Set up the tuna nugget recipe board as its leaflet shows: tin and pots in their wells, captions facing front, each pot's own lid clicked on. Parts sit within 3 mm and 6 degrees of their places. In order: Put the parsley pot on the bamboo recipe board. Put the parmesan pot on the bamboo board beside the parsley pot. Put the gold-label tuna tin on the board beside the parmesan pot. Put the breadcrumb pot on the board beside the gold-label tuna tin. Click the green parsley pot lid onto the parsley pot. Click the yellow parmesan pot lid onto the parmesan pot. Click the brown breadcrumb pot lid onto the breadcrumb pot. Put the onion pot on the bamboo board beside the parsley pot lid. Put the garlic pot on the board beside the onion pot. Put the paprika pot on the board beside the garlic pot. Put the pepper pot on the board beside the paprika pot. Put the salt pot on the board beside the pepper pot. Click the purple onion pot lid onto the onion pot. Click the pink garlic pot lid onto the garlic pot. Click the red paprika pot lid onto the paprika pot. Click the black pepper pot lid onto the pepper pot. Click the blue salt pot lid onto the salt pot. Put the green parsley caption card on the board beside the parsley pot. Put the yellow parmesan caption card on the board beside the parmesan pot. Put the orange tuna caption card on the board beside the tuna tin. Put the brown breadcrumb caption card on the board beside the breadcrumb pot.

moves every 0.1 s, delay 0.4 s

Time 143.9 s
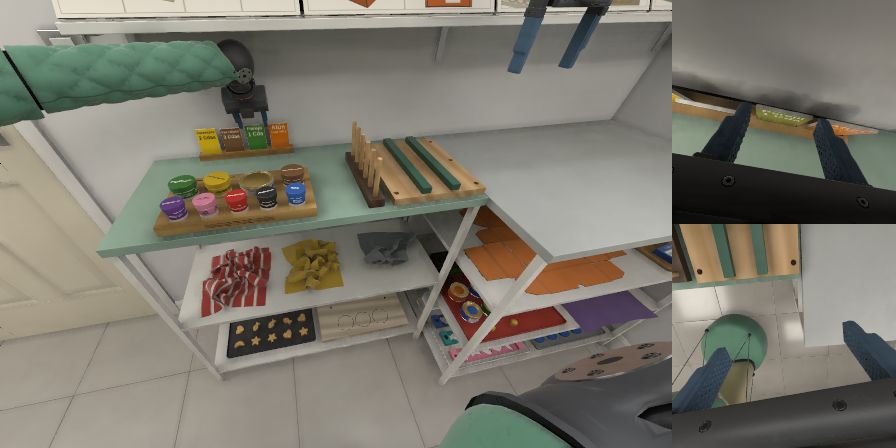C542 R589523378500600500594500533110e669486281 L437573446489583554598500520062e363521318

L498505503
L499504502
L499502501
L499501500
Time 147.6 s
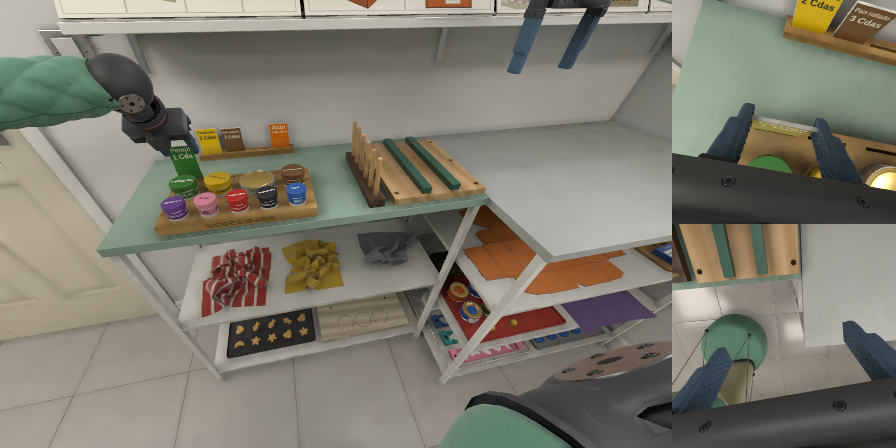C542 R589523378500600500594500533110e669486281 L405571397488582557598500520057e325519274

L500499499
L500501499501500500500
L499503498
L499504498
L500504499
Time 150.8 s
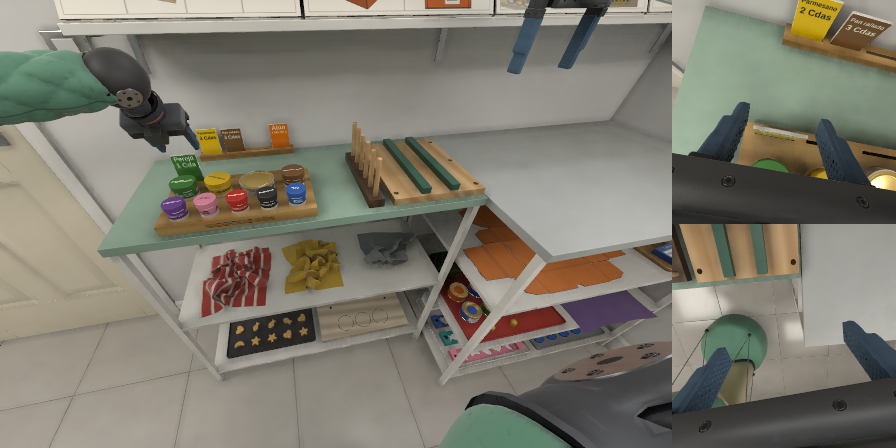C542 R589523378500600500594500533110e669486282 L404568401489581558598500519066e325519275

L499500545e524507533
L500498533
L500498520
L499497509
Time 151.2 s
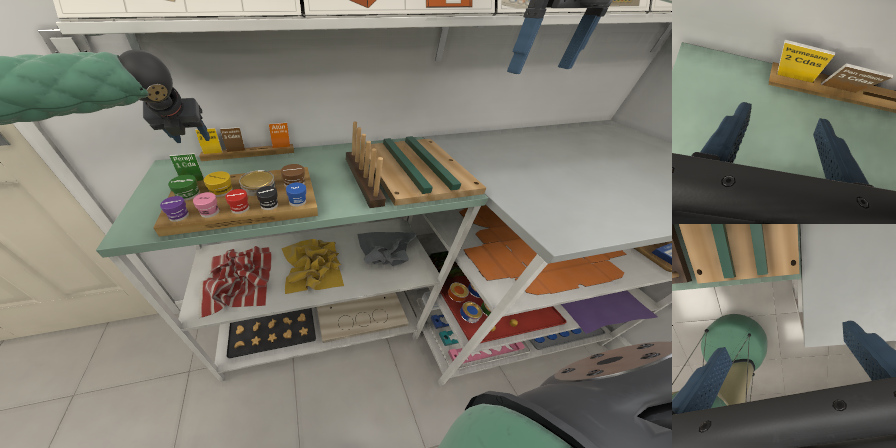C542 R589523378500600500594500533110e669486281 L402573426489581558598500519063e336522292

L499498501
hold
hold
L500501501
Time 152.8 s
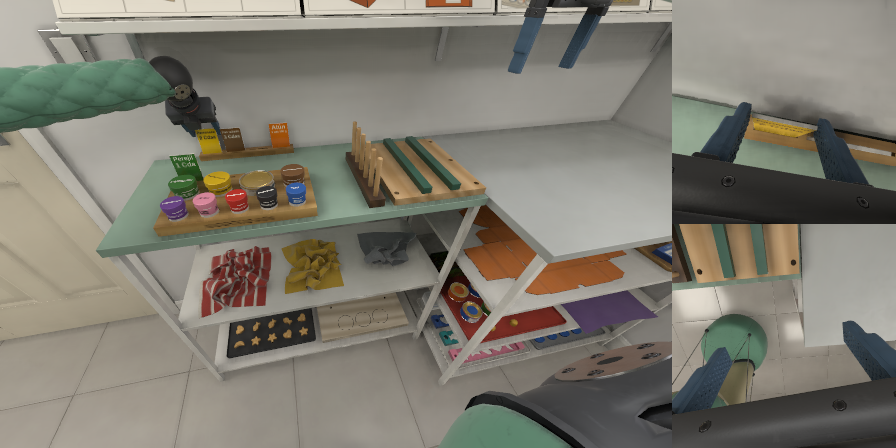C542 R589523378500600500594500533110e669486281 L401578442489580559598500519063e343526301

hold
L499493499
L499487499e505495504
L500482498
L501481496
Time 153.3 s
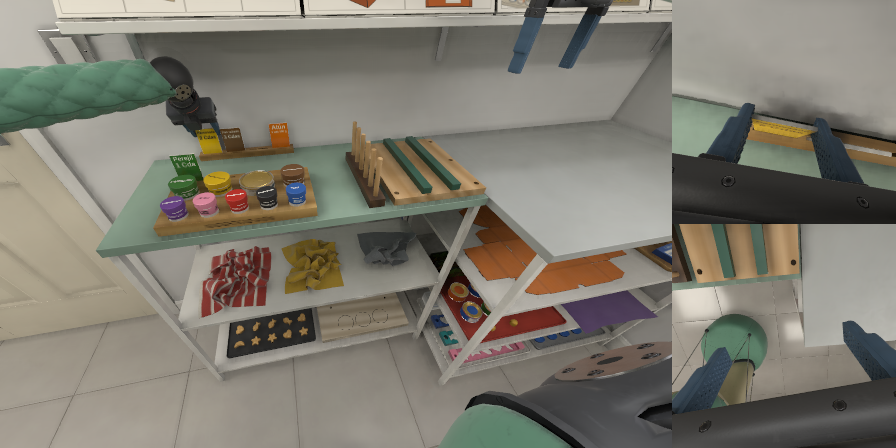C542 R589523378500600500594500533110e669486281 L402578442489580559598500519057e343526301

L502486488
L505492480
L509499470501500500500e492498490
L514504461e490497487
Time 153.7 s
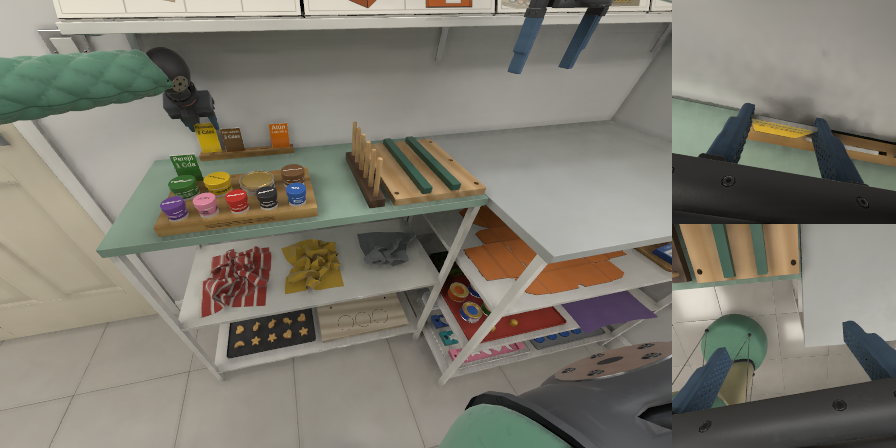C542 R589523378500600500594500533110e669486281 L402572442488580559598500519057e343523300

L518506458e490500488
L521505457500500500500e491500489
L524501458501500500500e494499492
L526497459e496496493
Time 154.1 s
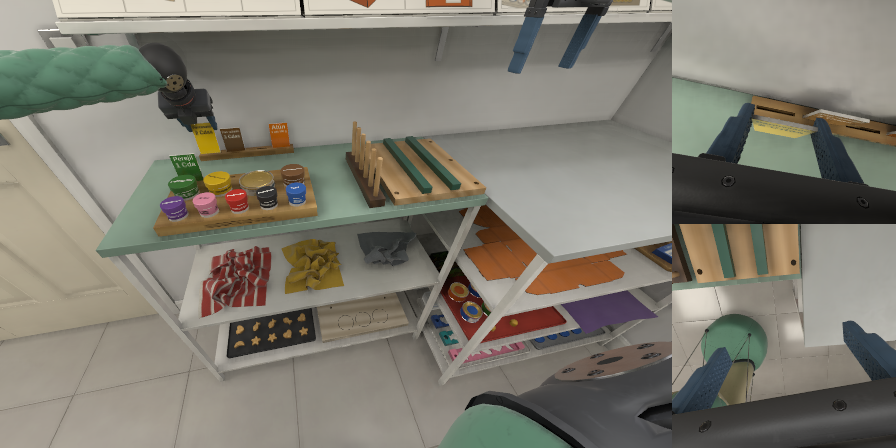C542 R589523378500600500594500533110e669486281 L406571430488579560598500519057e338521294

L525494463
L522492468
L515493477
L509496485500500500500
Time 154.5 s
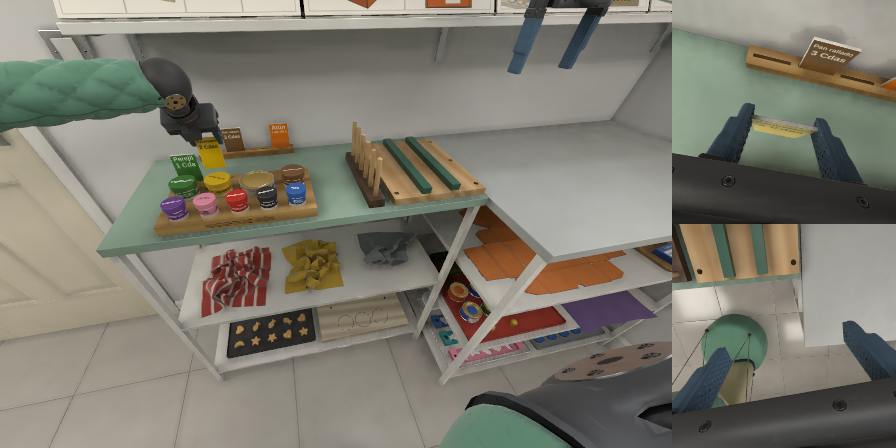C542 R589523378500600500594500533110e669486281 L416572412488578561598500519057e334519288

L504498493
hold
hold
hold
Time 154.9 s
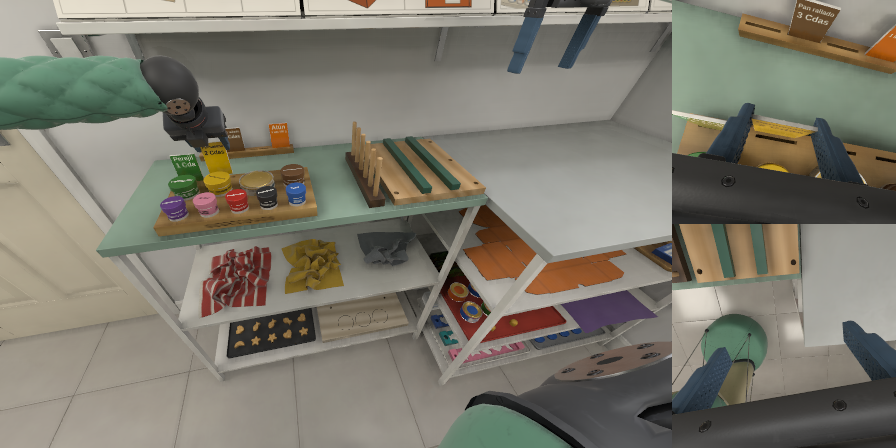C542 R589523378500600500594500533110e669486281 L423570402488578561598500519057e333517287

L500499498
L500500498
L500502498
L500504498
L499504499e502502504
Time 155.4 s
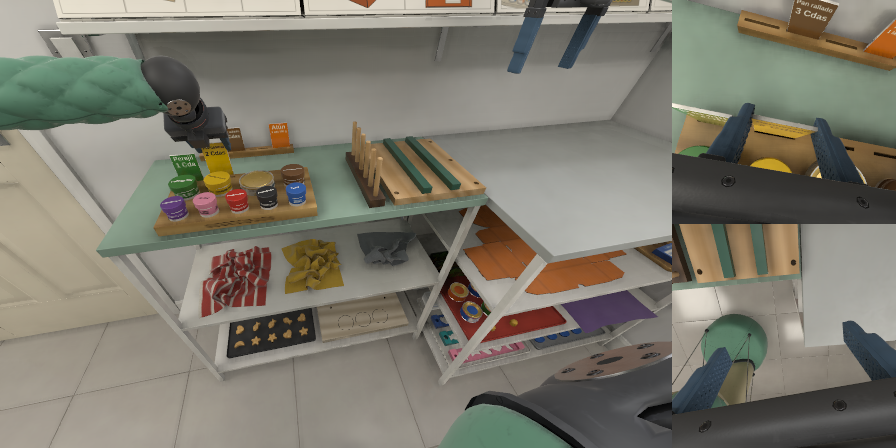C542 R589523378500600500594500533110e669486281 L424570401488578561598500519057e334517287

L499504499e502502504
L500504499e502503504
L500504499
L499503499
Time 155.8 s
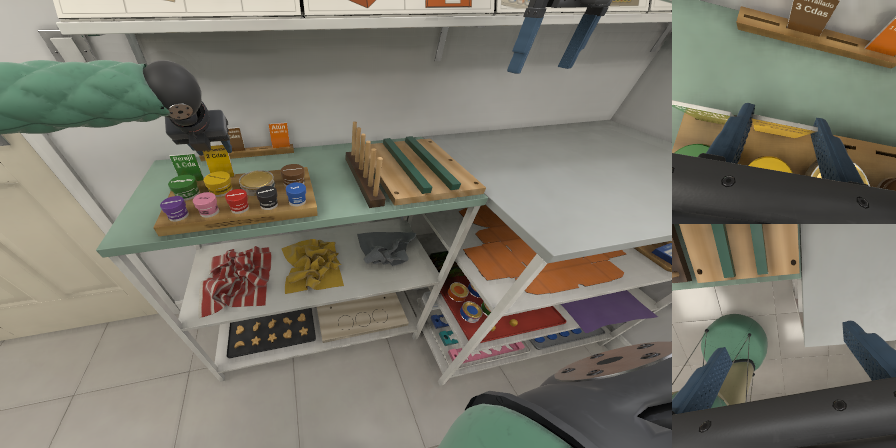C542 R589523378500600500594500533110e669486281 L424572401488578561598500519057e334518287

L499504499
L499504498
hold
L500499499
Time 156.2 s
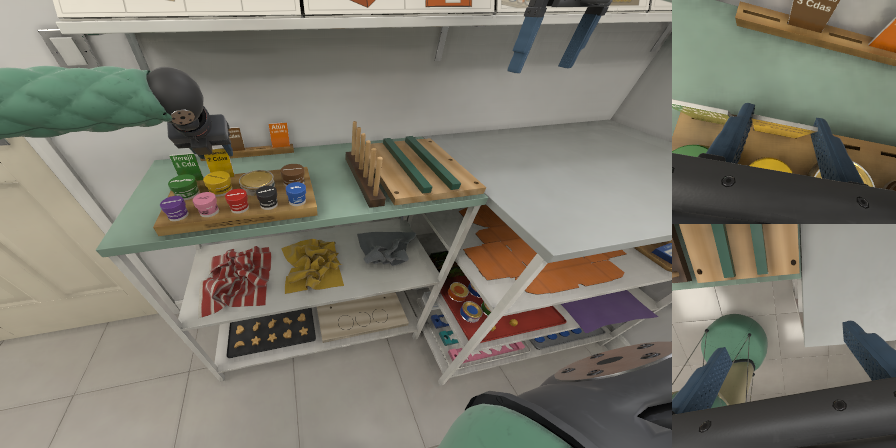C542 R589523378500600500594500533110e669486281 L424574401488578561598500519057e334518287

hold
hold
L499499499500500500510
L499499499500500500509
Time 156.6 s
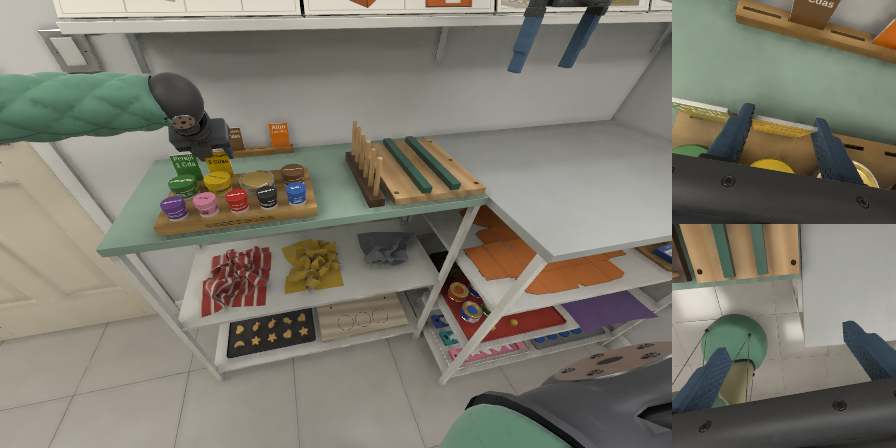C542 R589523378500600500594500533110e669486281 L424576401488578561598500519057e333519288

hold
hold
hold
hold
L500491495
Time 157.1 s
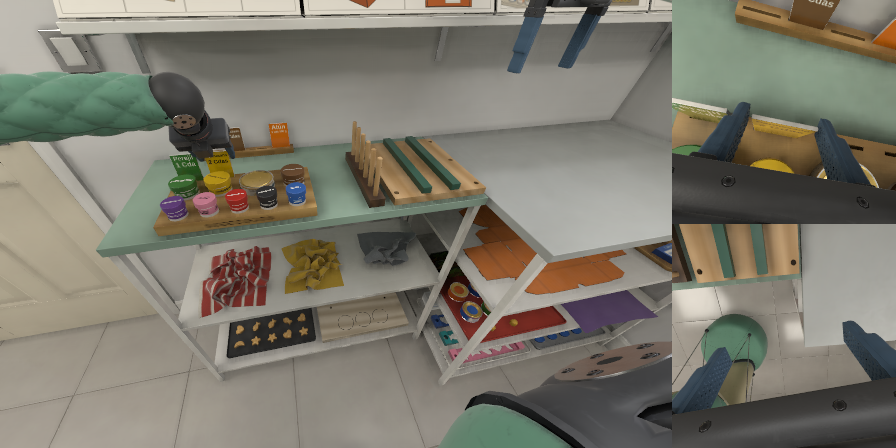C542 R589523378500600500594500533110e669486281 L424576401488579561598500519066e333519288

L501484492
L504480493
L507480498
L513484512e515491517
L519490526e524493528
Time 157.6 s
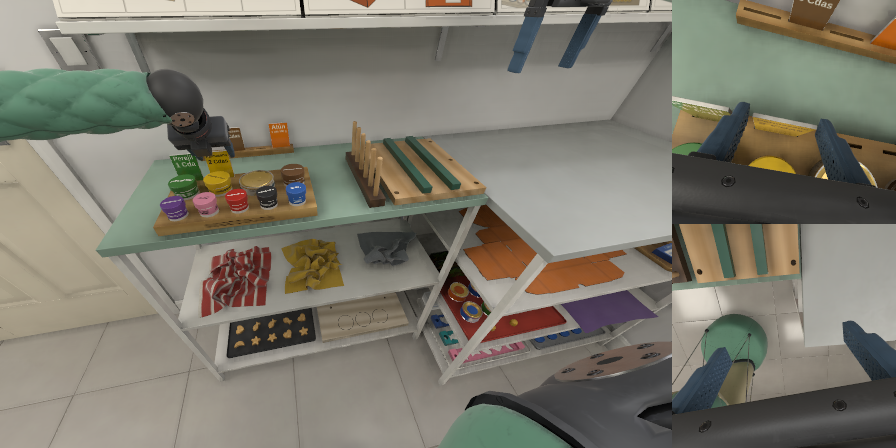C542 R589523378500600500594500533110e669486281 L424572400488578561598500519066e333518286

L524497537e531499537
L525502542500500500497e534504540
L526503545500500500500e537506541
L526505545e539510541
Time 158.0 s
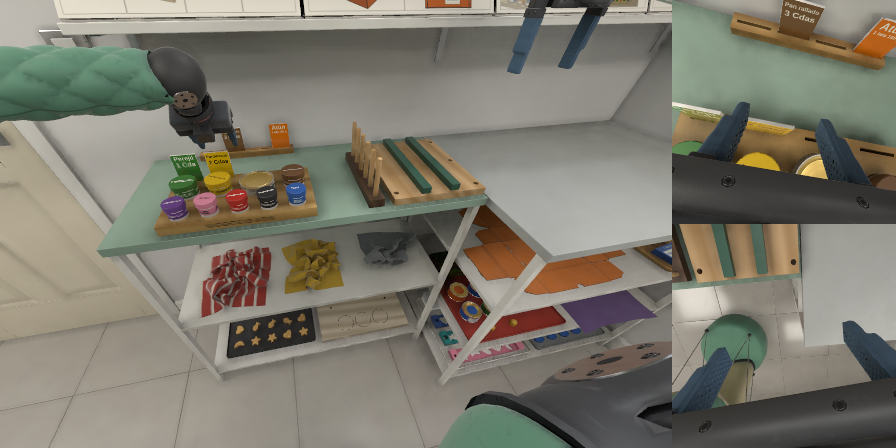C542 R589523378500600500594500533110e669486282 L430566405488578561598500519066e339514293

L525506545500500499500e540511539
L525506546e541512537
L523505544500500500500e542513535
L521505540e540513531
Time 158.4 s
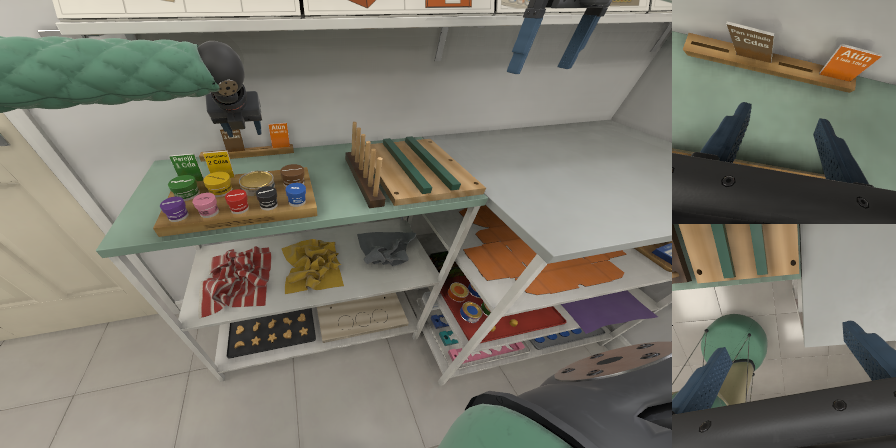C542 R589523378500600500594500533110e669486281 L442569425488579560598500520063e353515308

L514502528e530509522
L508501517
L502499507
L500499501
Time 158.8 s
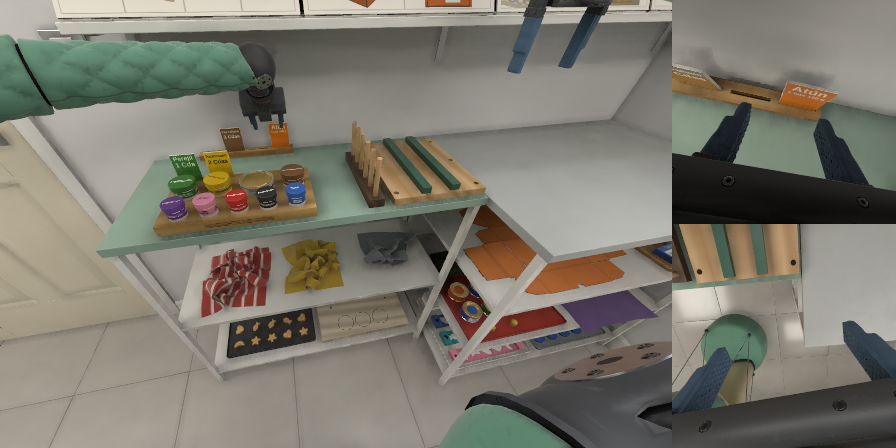C542 R589523378500600500594500533110e668486281 L452572444488580559598500520063e370519321

hold
hold
L500501501
L500504503
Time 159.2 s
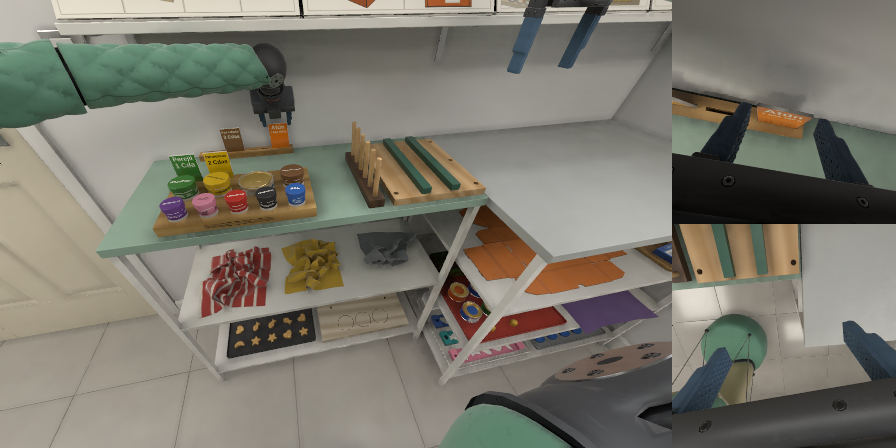C542 R589523377500600500594500533110e669486281 L454573449488580559598500520063e374520324

L499507504
L498507505
L498506504
L498504503
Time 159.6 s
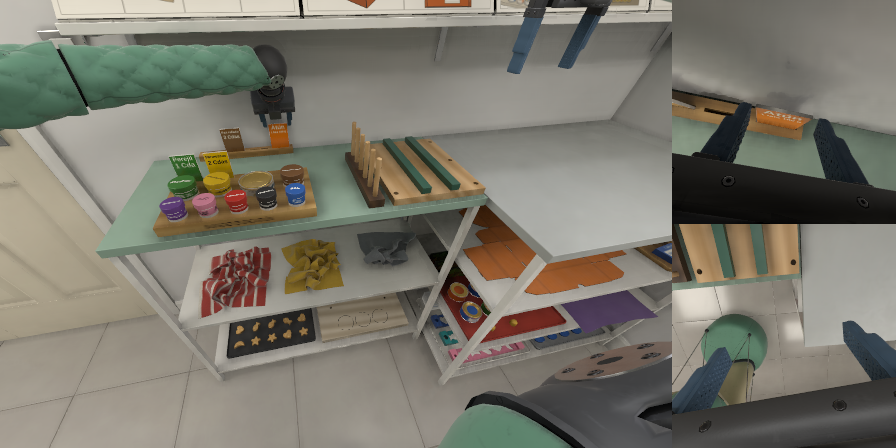C542 R589523378500600500594500533110e669486281 L455574450488580559598500520063e375521325

L499502501
L499501500
hold
L500498499501500500485
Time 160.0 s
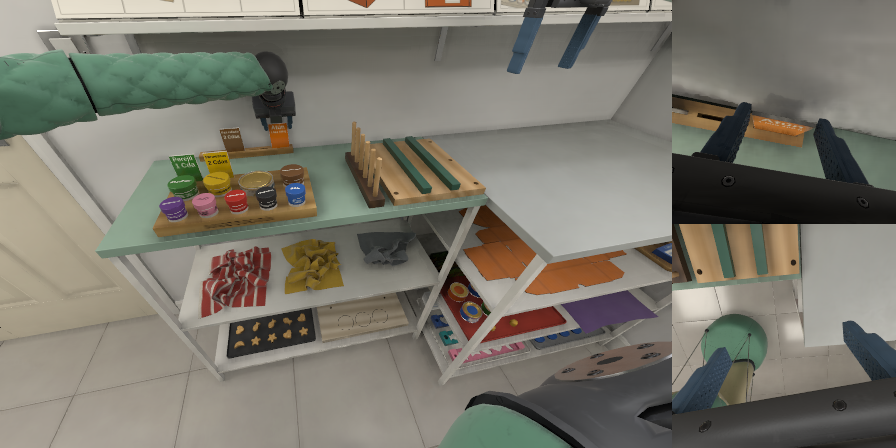C542 R589523377500600500594500533110e669486281 L454577453488580559598500520063e375523326

L500498499
hold
hold
hold
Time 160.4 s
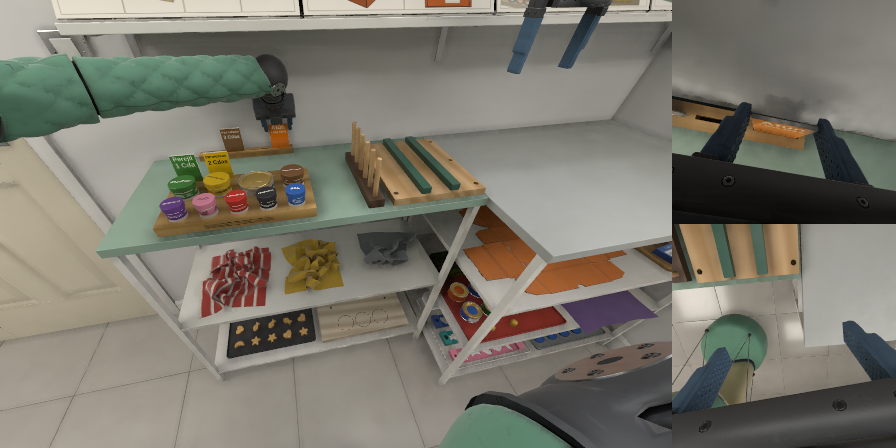C542 R589523377500600500594500533110e669486281 L454578453488579560598500520063e376524326

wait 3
L499492499
L499486499
L499484496e505494501
L498487491
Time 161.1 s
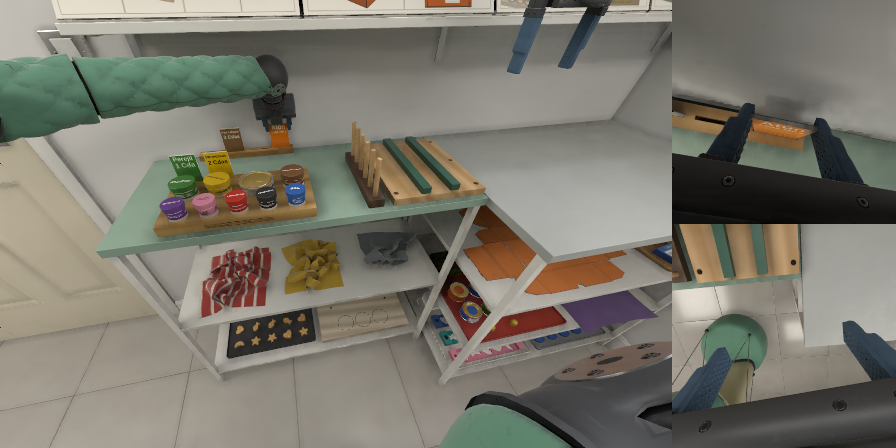C542 R589523378500600500594500533110e669486281 L454578453488579560598500520057e375524326

L497492478
L495498465
L493500454e476497484
L492500447e473495480
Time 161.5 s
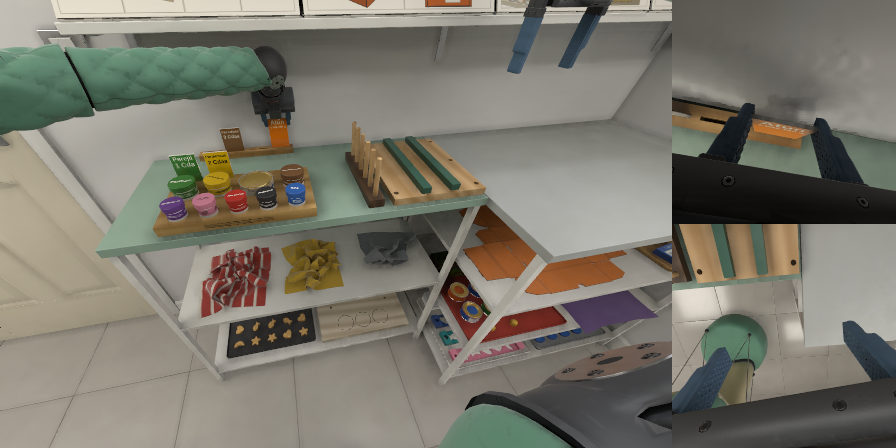C542 R589523377500600500594500533110e668486280 L454573452488579560598500520057e375520325

L491497444e473493478
L491495445500500500500e474495478
L491493448e477495479
L491493453e479495480
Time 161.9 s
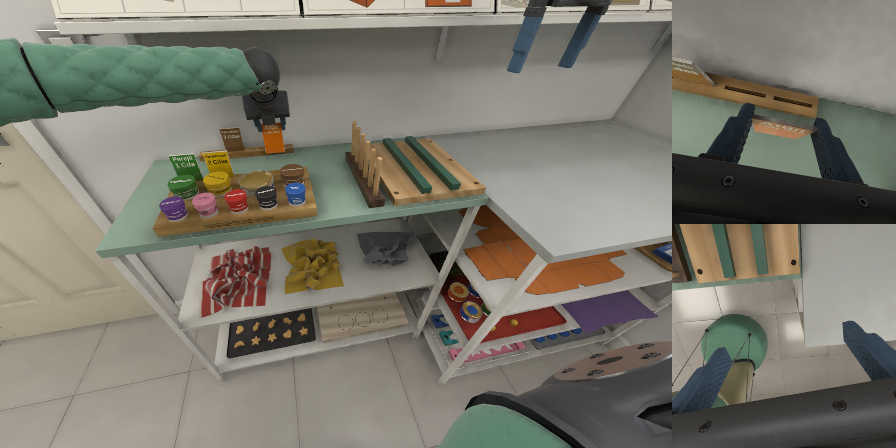C542 R589523377500600500594500533110e669486281 L451573433488579560598500520057e363517316

L493494466
L495498479
L498499490
L499499496
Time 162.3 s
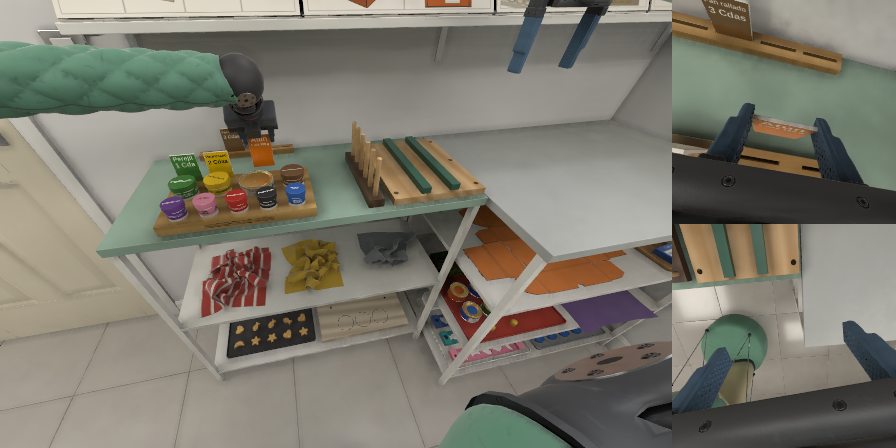C542 R589523378500600500594500533110e669486281 L447571411488578561598500519057e351514305

hold
hold
hold
L499500498502500500500
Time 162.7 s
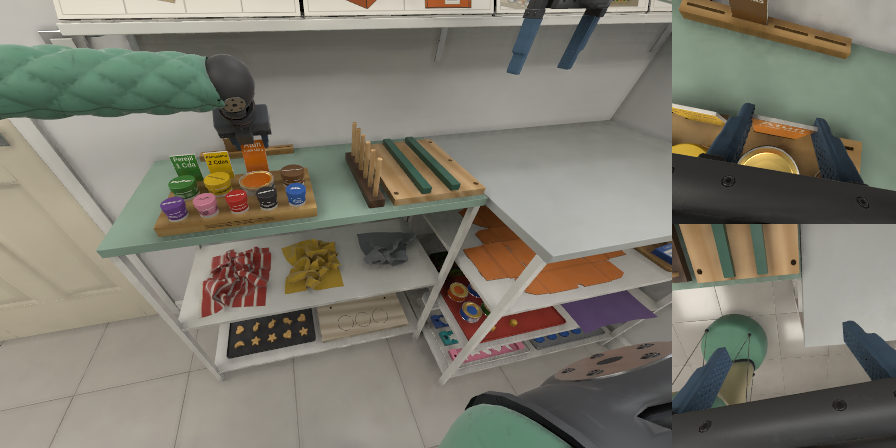C542 R589523378500600500594500533110e669486281 L446570406488579560598500520057e348513303

L499502498503500500500
L499503498
L500504499
L500504499
L500504499
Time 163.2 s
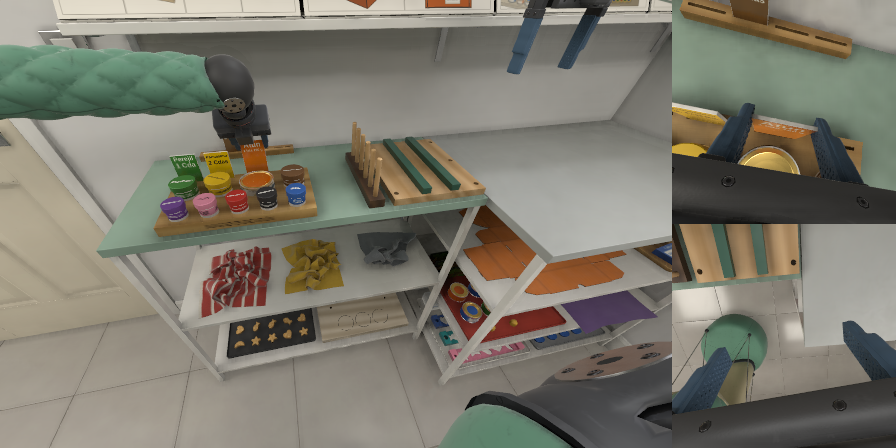C542 R589523378500600500594500533110e669486281 L446571405488578562598500520057e348514302

L499504499
L499504499
L499503499
L499503499
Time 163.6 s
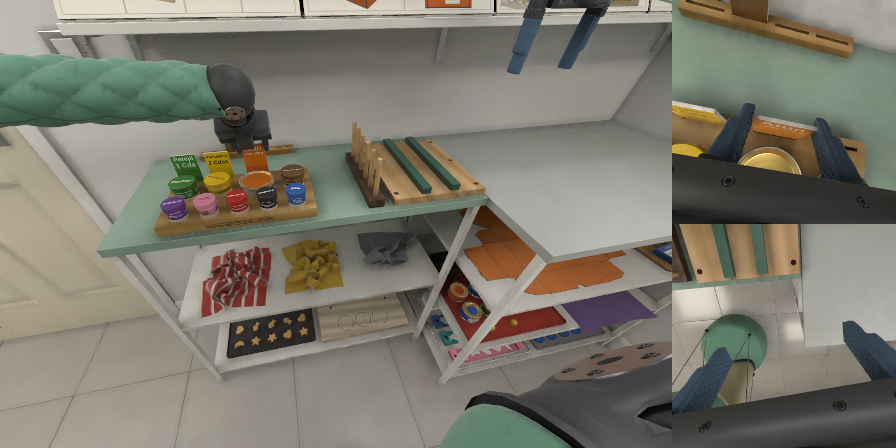C542 R589523378500600500594500533110e669486281 L446573406488577562598499520057e348516303

L500502499
hold
hold
hold
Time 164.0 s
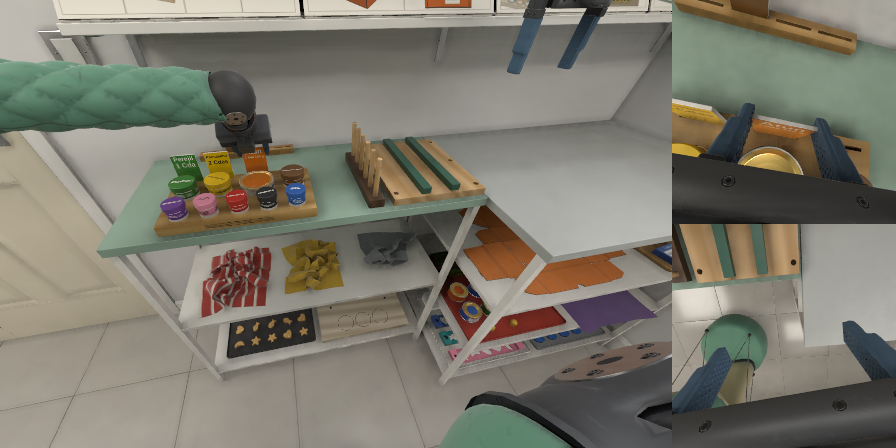C542 R589523378500600500594500533110e669486281 L446575406488578562598499520057e347517303

L499499499501500500510
L499499499501500500509
hold
L499498499500500500500
hold
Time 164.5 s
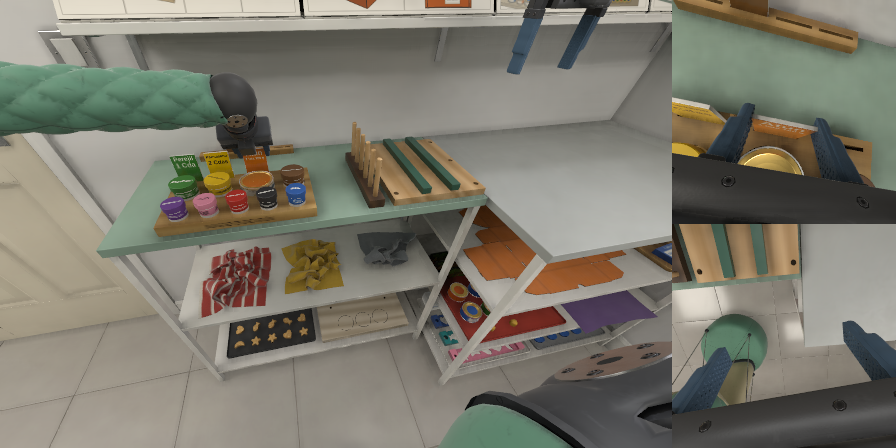C542 R589523378500600500594500533110e669486281 L446576406488577562598500520057e347517303

hold
hold
hold
L500492496e503496501
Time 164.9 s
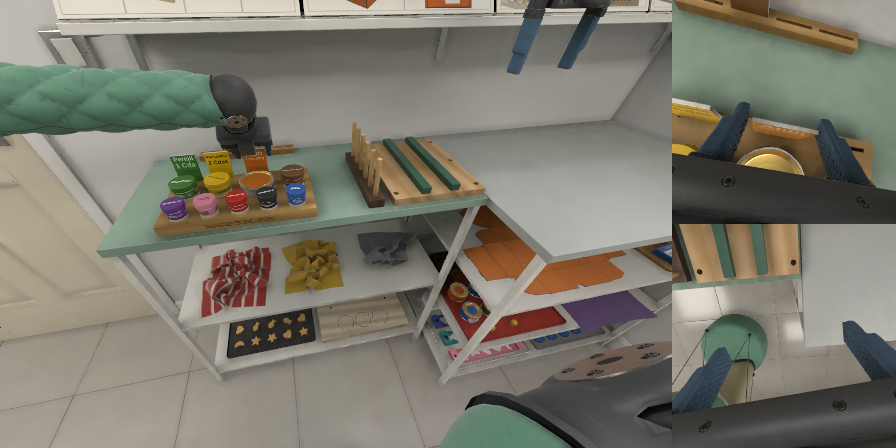C542 R589523378500600500594500533110e669486281 L446576406488577562598500520066e347517303

L501486493e503491499
L499482493
L495482498
L487485511
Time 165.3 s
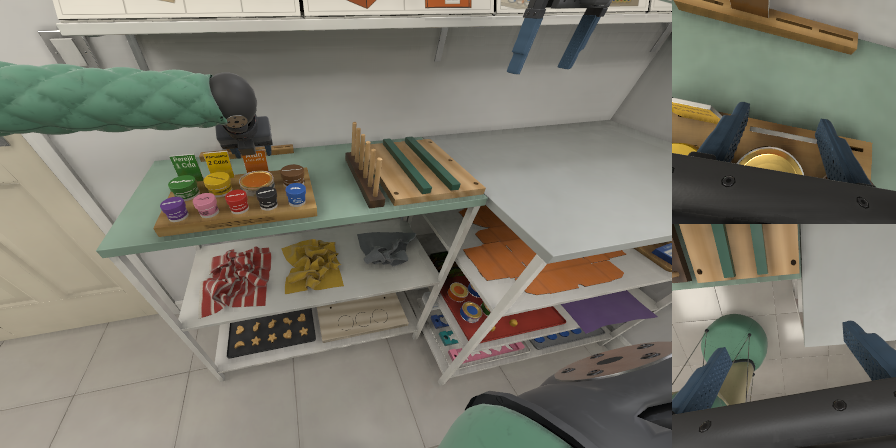C542 R589523378500600500594500533110e669486281 L446575405488577562598500520066e348516303

L480489524499500500497
L473494534e502506505
L470499538e504507507
L469502540500500500500e505513510
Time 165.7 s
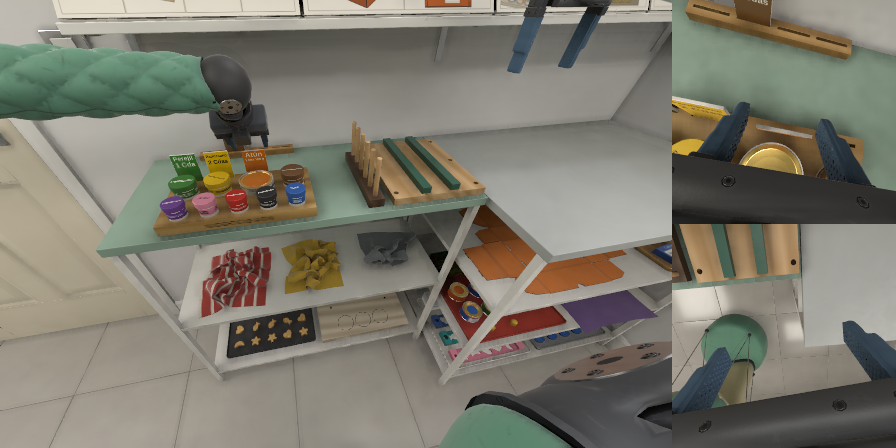C542 R589523378500600500594500533110e669486281 L444568406488577562598500520066e346513301

L469505540499500500500e506515512
L472508538e508514513
L475508534500500500500e509515514
L481509526e508513512
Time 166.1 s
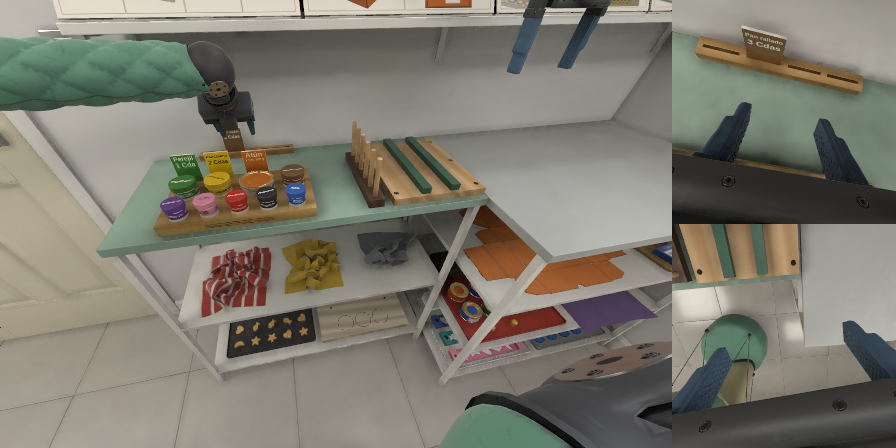C542 R589523378500600500594500533110e669486281 L431568423487578561598500520063e347516302

L489506515
L496503505
L499500500
hold
